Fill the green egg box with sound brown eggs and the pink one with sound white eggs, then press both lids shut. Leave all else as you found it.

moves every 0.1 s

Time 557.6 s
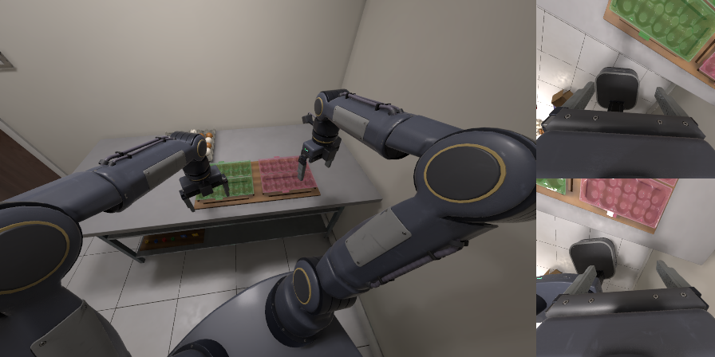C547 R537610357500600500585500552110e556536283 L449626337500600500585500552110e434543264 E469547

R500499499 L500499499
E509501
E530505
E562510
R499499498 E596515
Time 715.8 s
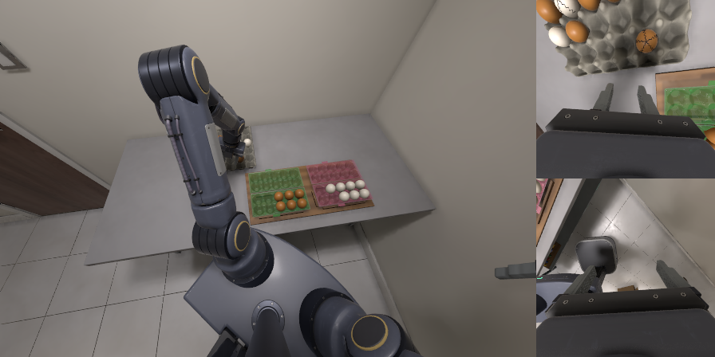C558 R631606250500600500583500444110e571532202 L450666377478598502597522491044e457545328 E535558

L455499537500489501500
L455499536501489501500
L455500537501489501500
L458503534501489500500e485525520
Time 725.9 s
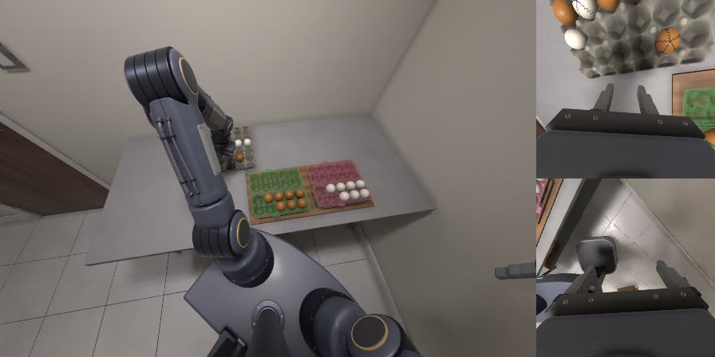C558 R631606250500600500583500444110e571532202 L440666377478598502597522489043e451546328 E535558

L454499532501489500500e484518516
L454499532500489500500
L456501530500489501500
L459504528501489501500
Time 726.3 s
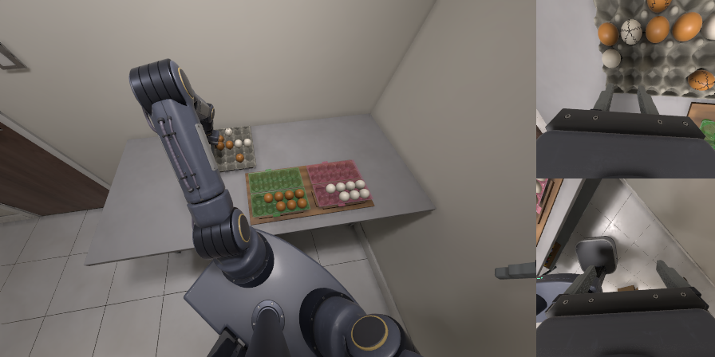C558 R631606250500600500583500444110e571532202 L421666390478598499597522505043e445554335 E535558

L466508524501490500500
L476512516501492500500
L486514509500495500500
L494509502
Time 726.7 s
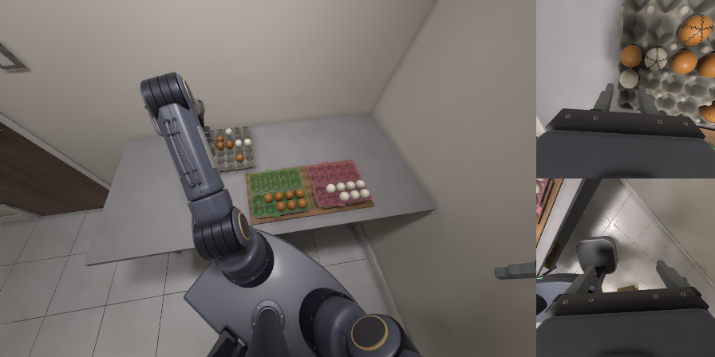C558 R631606250500600500583500444110e571532201 L410671397478598496596522516043e441564342 E535558

L498503500
hold
hold
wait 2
L501498499
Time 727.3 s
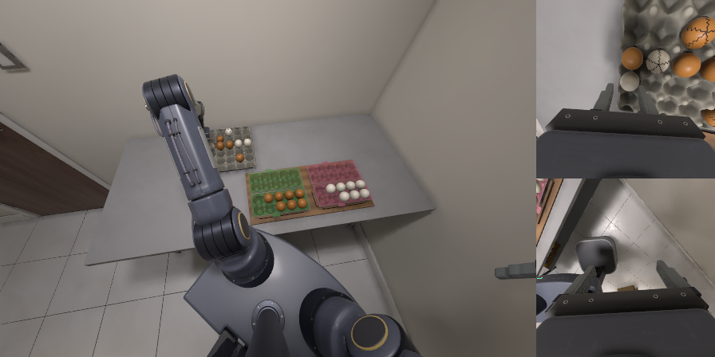C558 R631606250500600500583500444110e571532201 L410672398478598496596522516043e441565342 E535558

L501498498
hold
hold
hold
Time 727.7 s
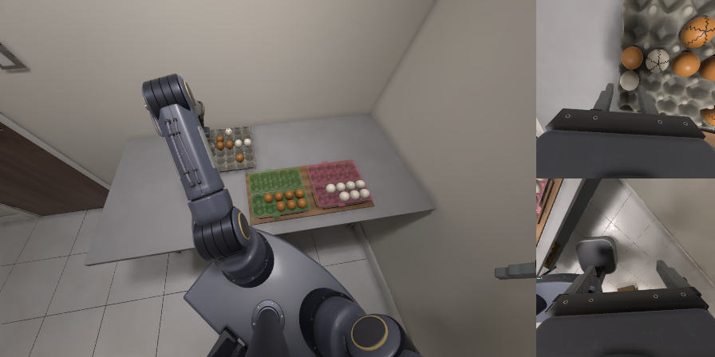C558 R631606250500600500583500444110e571532202 L410671398478598496596522516043e441564342 E535558

L500507499
L500514499
L500518499
L500517499501500501500
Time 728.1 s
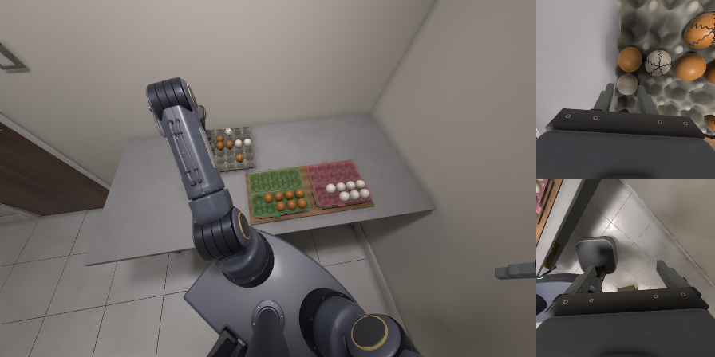C558 R631606250500600500583500444110e571532201 L410677398478598496596522516043e441567344 E535558

L500513499
L500507498
hold
hold
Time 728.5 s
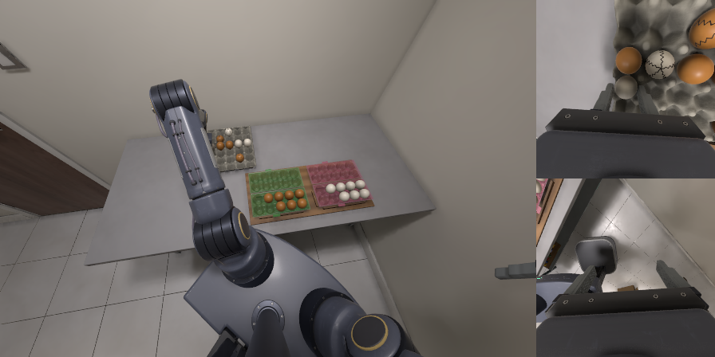C558 R631606250500600500583500444110e571532201 L410680397477597497596523516043e441569345 E535558

hold
L500499500500500500497
hold
L500499499
L500499499500500500497
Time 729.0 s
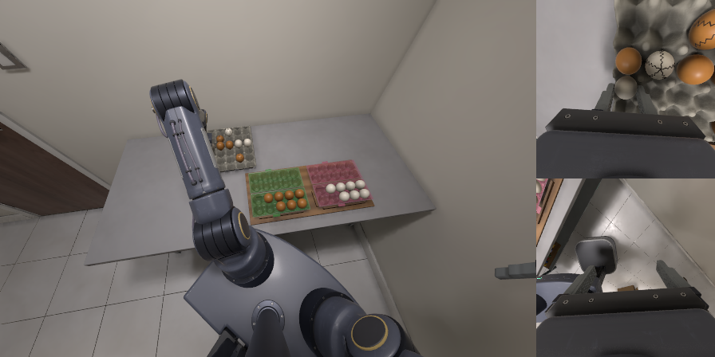C558 R631606250500600500583500444110e571532201 L410680398477597497596523516038e441569346 E535558

hold
L500499499500500500497
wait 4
L500496499
L500493499
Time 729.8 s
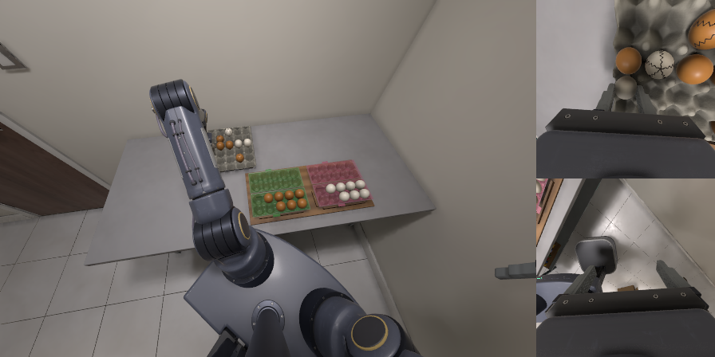C558 R631606250500600500583500444110e571532201 L410680398477597497596523516038e441569345 E535558

L500486499
L501477498
L503462498500501500500
L508452496500503500500
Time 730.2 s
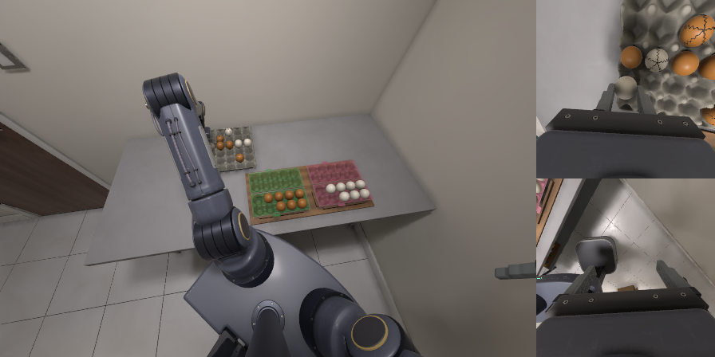C558 R631606250500600500583500444110e571532201 L411668397477597497596523515038e442564342 E535558

L522456491500505500500
L537470484500507500500
L548485481500508500500
L552494479500508500500
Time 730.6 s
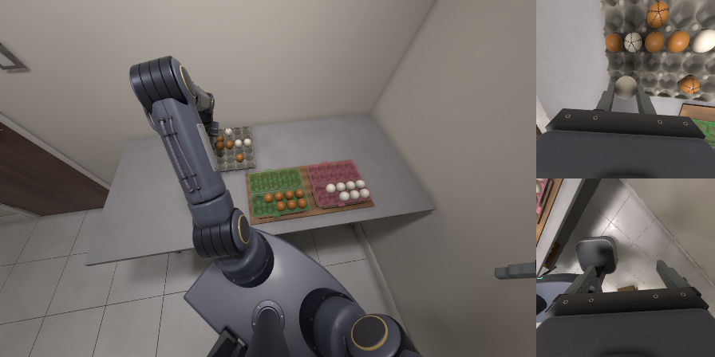C558 R631606250500600500583500444110e571532202 L426658392477597500597523505038e447551333 E535558

L554499477499508500500e512485486
L555500477499508500500
L555500477500507499500
L555500477500507499500
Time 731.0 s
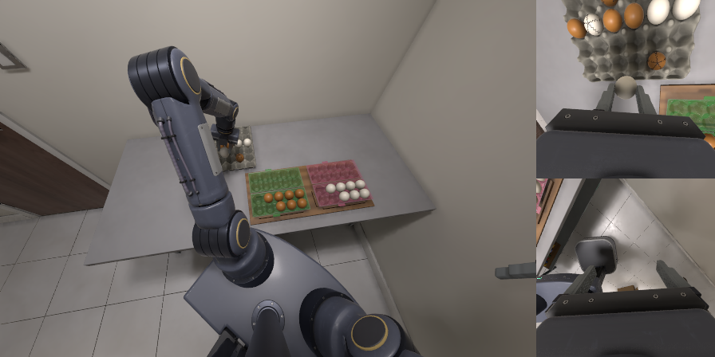C558 R631606250500600500583500444110e571532202 L449658383477597502597523495038e452546328 E535558

L554500477500507500500
L554500478500507500500
L555500478500507499500
L554500478499507499500
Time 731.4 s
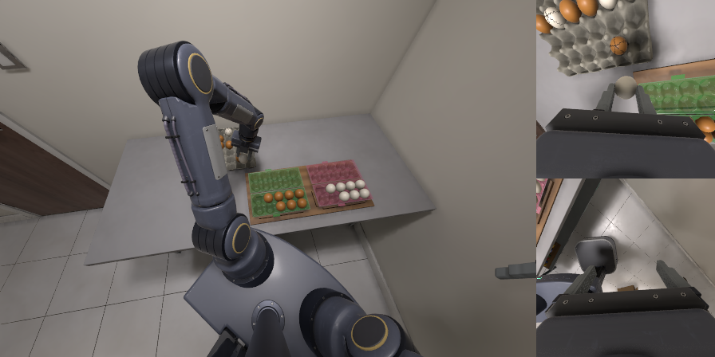C558 R631606250500600500583500444110e571532202 L472658375478597504596523485038e459543326 E535558

L555500477499507500500
L554500478500507500500
L554500478500507500500
L554501477500507500500
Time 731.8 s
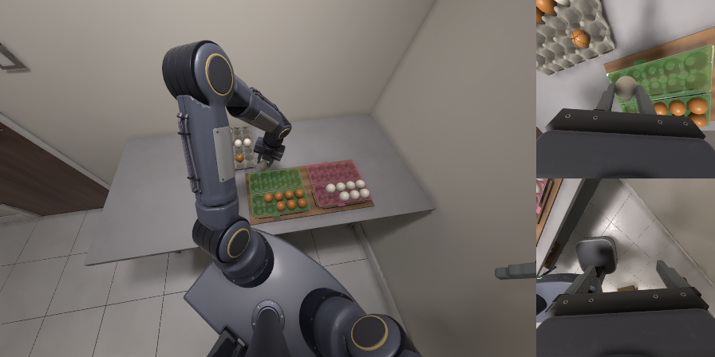C558 R631606250500600500583500444110e571532202 L495658366478597506594523475038e468542327 E535558

L554501478500507499500
L554500478500508499500e526505506
L555500478499508499500e528507505
L553500478499507500500e531508503
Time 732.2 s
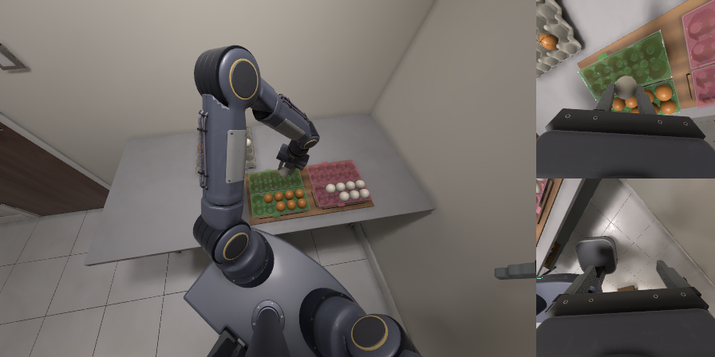C558 R631606250500600500583500444110e571532202 L517659357479597508591522465038e479544329 E535558

L555500477500507500500e535509501
L554500478500507500500
L554501478500507499500
L554501478500507499500
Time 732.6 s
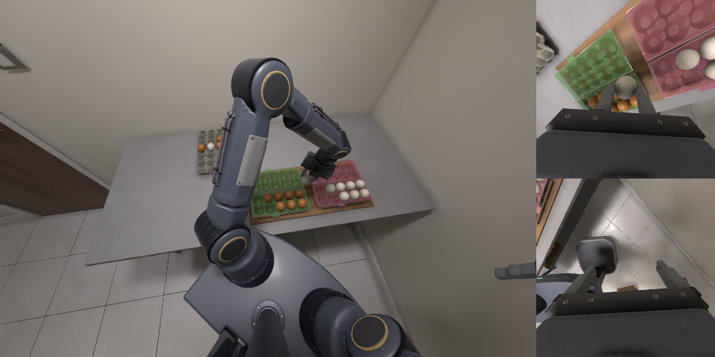C558 R631606250500600500583500444110e570532202 L540659349480597510587523456038e494549329 E535558

L554500478500507499500
L553500478500507500500
L552502479500508500500
L549505480500509499500
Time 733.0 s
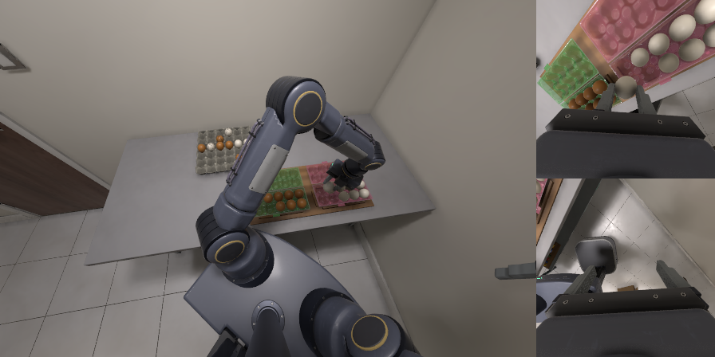C558 R630606250500600500583500444110e570532202 L563660340481597512582523447038e510555326 E535558

L535509486500507499500
L521511491
L508508497
L502502499
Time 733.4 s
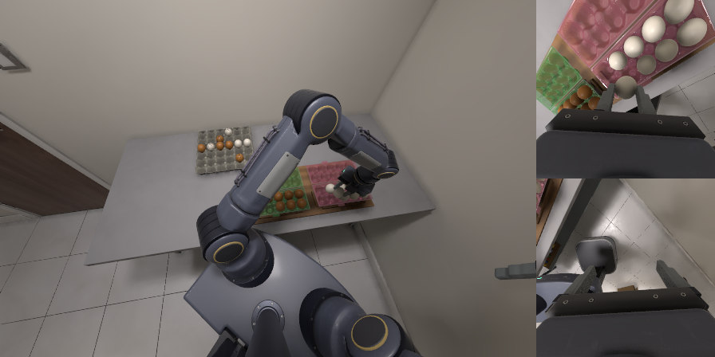C558 R630606250500600500583500444110e570532202 L571664337482597513579523443038e518560324 E535558

hold
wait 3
L497499501
hold
hold
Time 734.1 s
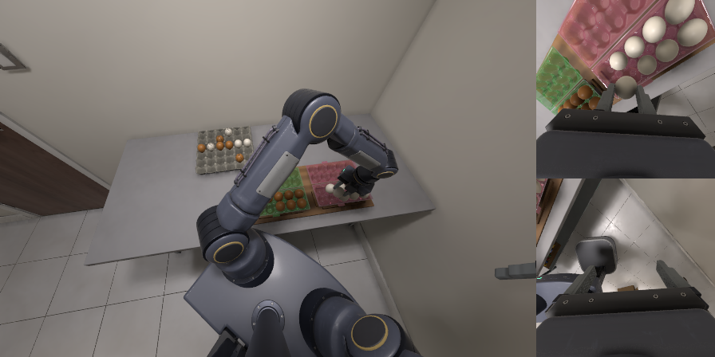C558 R630606250500600500583500444110e570532202 L571664337482597513579522443038e518560324 E535558

L498500500
hold
hold
L499506500
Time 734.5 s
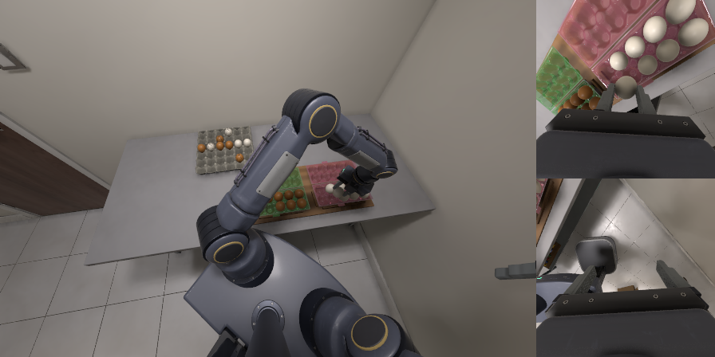C558 R630606250500600500583500444110e570532202 L570664338482597513579522443038e518560324 E535558

L499515500500501500500
L499525500e509515506
L498529500
L498527500
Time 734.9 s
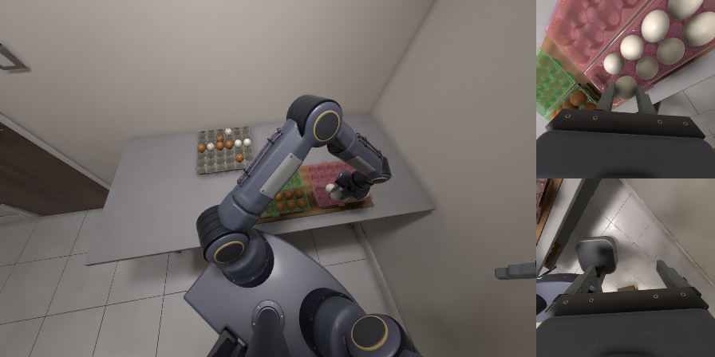C558 R630606250500600500583500444110e570532202 L570673338482597513579523443038e521565326 E535558

L498519500500500500506
L499510499
hold
hold
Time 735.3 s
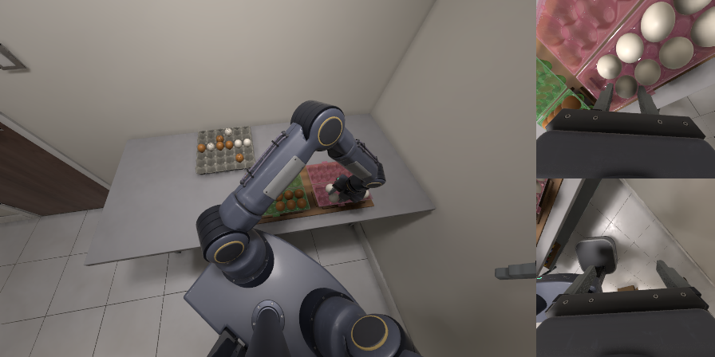C558 R630606250500600500583500444110e570532202 L570679338482597513579523443044e523568327 E535558

hold
hold
L499491500
L497481501
L489471508500502499500
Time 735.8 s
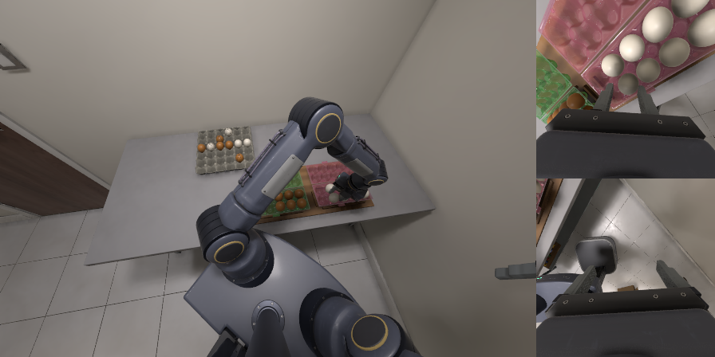C558 R630606250500600500583500444110e570532202 L570674338482597513579523442044e522566326 E535558

L479469516499505499500
L469477524498508499500
L463489529497510499500
L459497533497510499500
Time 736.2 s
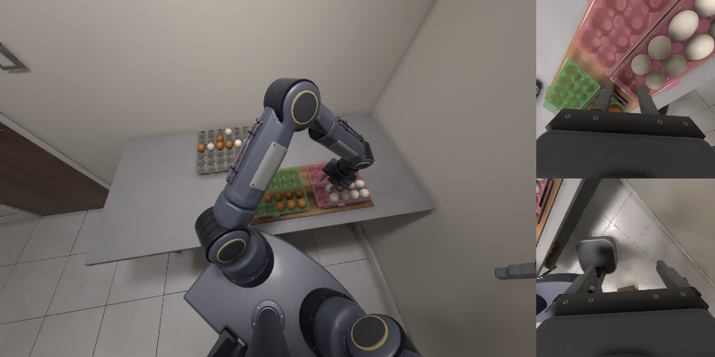C558 R630606250500600500583500444110e570532202 L557666348485598512571519433044e509558330 E535558

L457499535497510498500e461494520
L456500535498509498500e460496519
L456499535498508499500
L456499535498508499500
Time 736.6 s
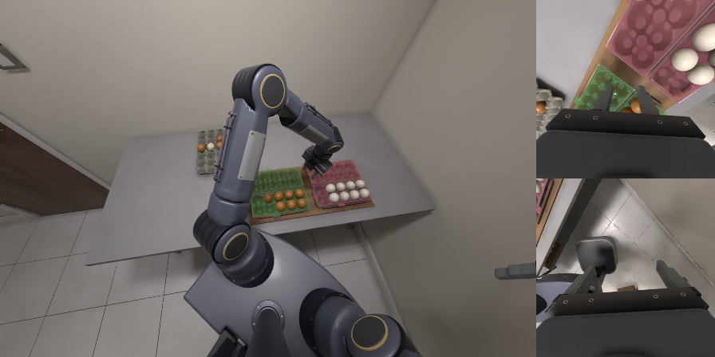C558 R631606250500600500583500444110e570532202 L539666363489599510563515423044e492556337 E535558

L457499534498508499500
L456500534498508499500
L456500535498509499500
L457499535498509498500
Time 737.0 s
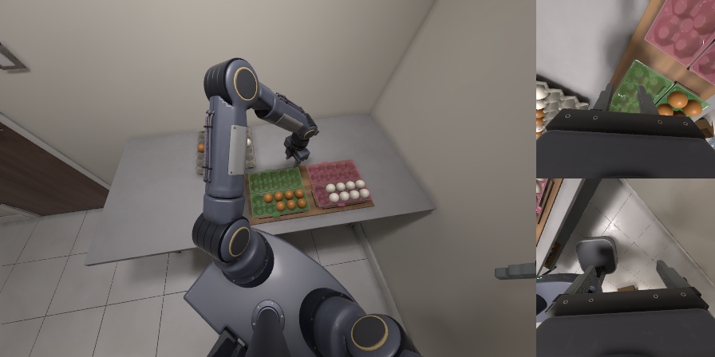C558 R631606250500600500583500444110e571532201 L521666377492599508553511416044e478555341 E535558

L457499535498508498500
L456499535498508499500
L457500534498508499500
L458500534498508499500
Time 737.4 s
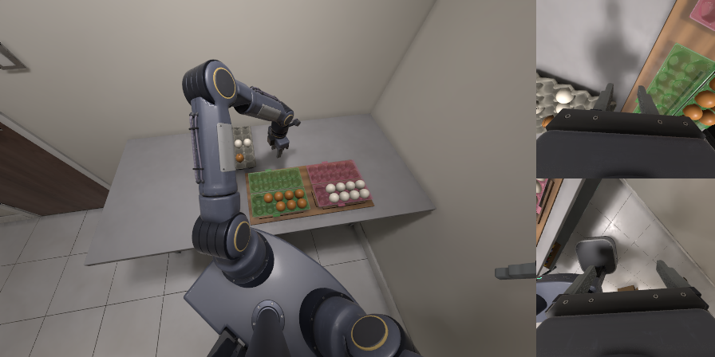C558 R631606250500600500583500444110e571532201 L503666391495600506543507410044e465558344 E535558

L456499535499509499500e471514508
L456499535499509499500e473515508
L456500534498508499500
L456500534498509498500
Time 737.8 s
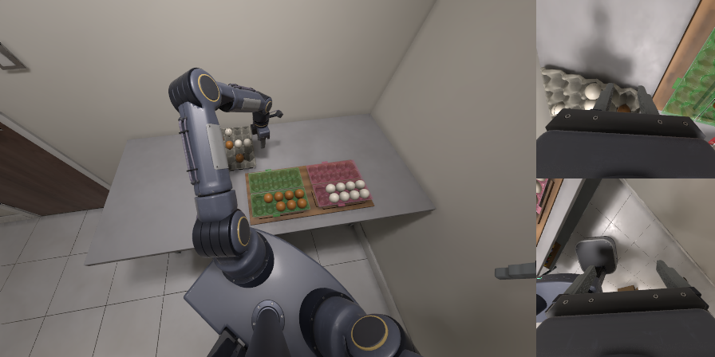C558 R631606250500600500583500444110e571532201 L485666405497600503532504405044e454564346 E535558

L458501534498510498500
L459504532498510498500
L464508528498509499500
L475512519499506499500
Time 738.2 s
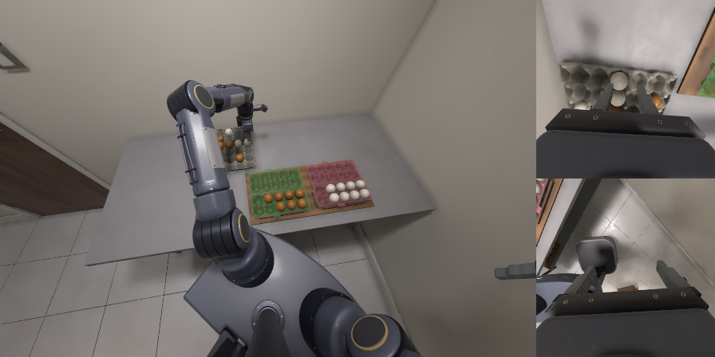C558 R631606250500600500583500444110e571532201 L469669418500600500519500402044e448574351 E535558

L486514511500504500500
L495510503500502500500
hold
hold
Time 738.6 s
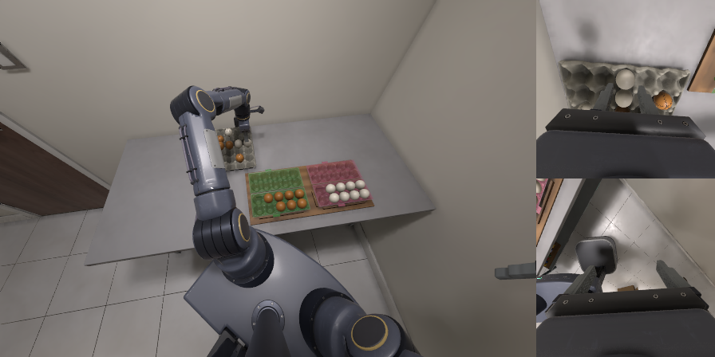C558 R631606250500600500583500444110e571532201 L467672420501600500516499401044e447578353 E535558

hold
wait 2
L501499499
L502499499
hold
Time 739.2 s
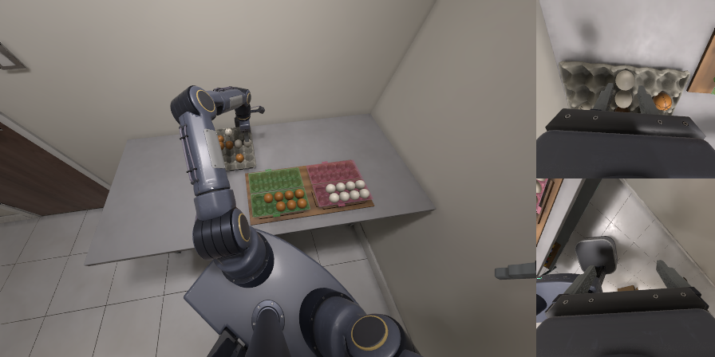C558 R631606250500600500583500444110e571532201 L468672420500600500516500401044e447578353 E535558

hold
hold
L500506499
L500514499
L499519499500499501500
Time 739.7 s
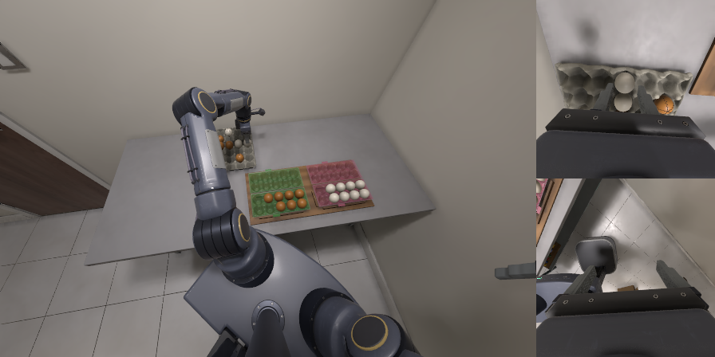C558 R631606250500600500583500444110e571532201 L468676420500600499517499401044e447580354 E535558

L499517500
L500512500
L500506499
hold
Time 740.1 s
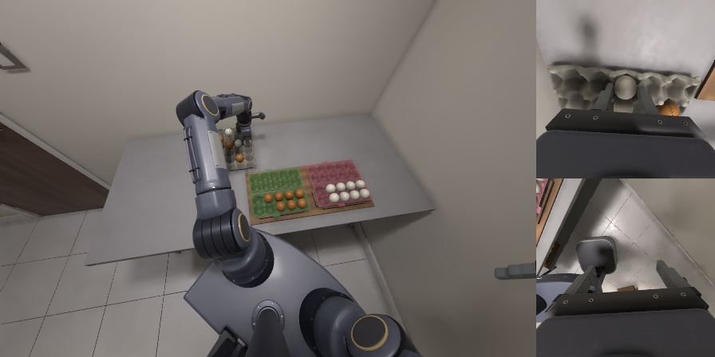C558 R631606250500600500583500444110e571532201 L468681420500600500517500402044e448583355 E535558

L500500499
hold
L500499499501500500497
hold
L499499499
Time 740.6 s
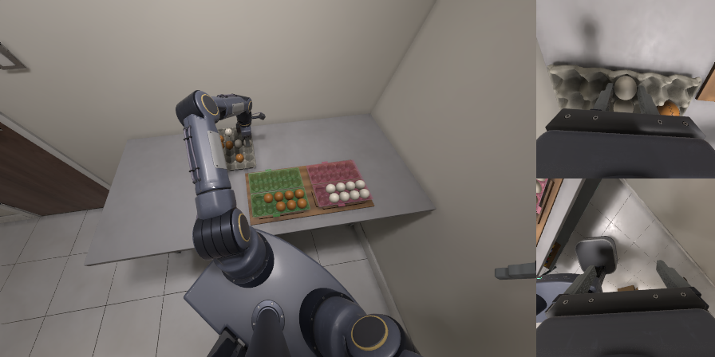C558 R631606250500600500583500444110e571532201 L468681420500600500517501402041e448583355 E535558

L499499499500500500497
hold
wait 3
L500497499
L500494499
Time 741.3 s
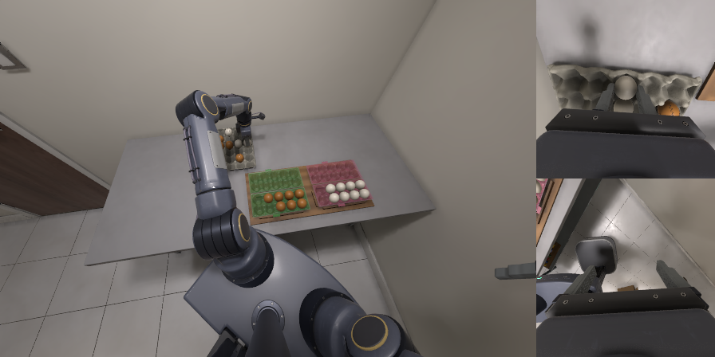C558 R631606250500600500583500444110e571532201 L468681420500600500517500402039e448583355 E535558

L500487499
L500478499
L502464498500498500500
L505454495500496500500
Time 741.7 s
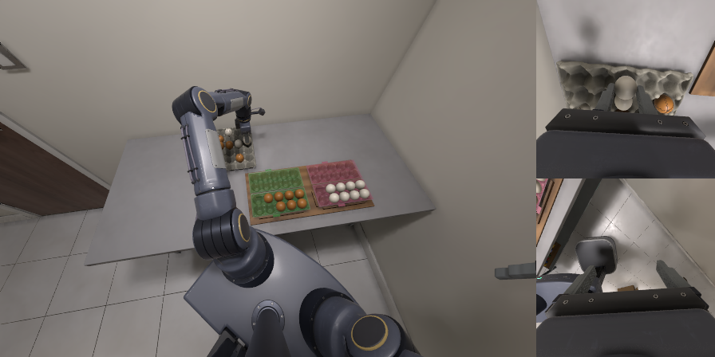C558 R631606250500600500583500444110e571532201 L468672419499600500518500402039e448578353 E535558

L515456487500494499500e501473486
L527467477500492499500e504473485
L536482469499490500500e509476487
L540492465499488500500
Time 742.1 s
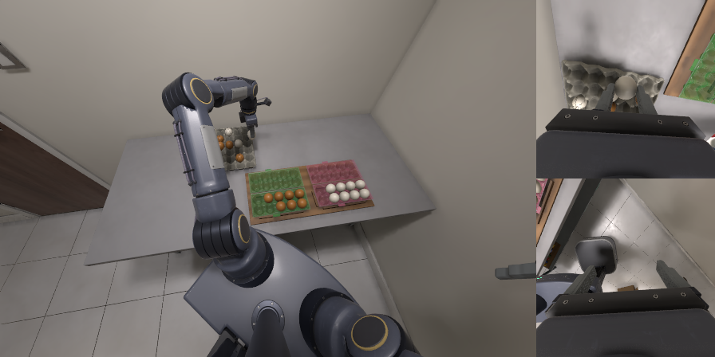C558 R631606250500600500583500444110e571532201 L478659412500600500529500404039e450566347 E535558

L541499464500489500500
L543500463500490500500
L542500463500490500500
L543500463499490500500
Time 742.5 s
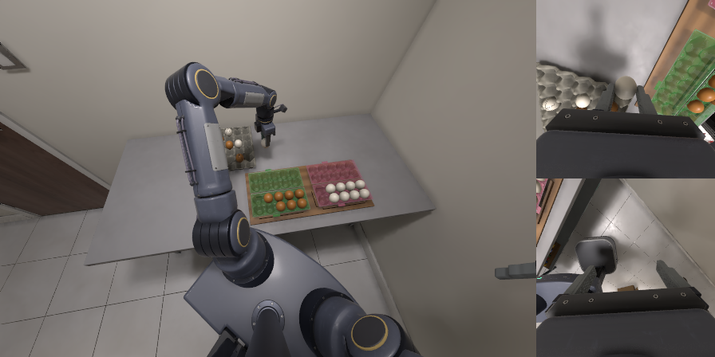C558 R631606250500600500583500444110e571532201 L495659397500600500543501410039e456559343 E535558

L543500463499491499500
L543500463500491499500
L542500463500490500500
L543500463500490500500e522496497
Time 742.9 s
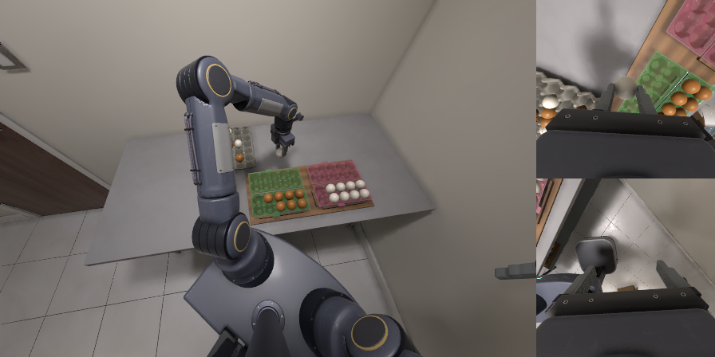C558 R631606250500600500583500444110e571532201 L513659383500600500555500417039e465555341 E535558

L544500463500490500500
L542500464500491500500
L543500463499491499500
L542501463499491499500
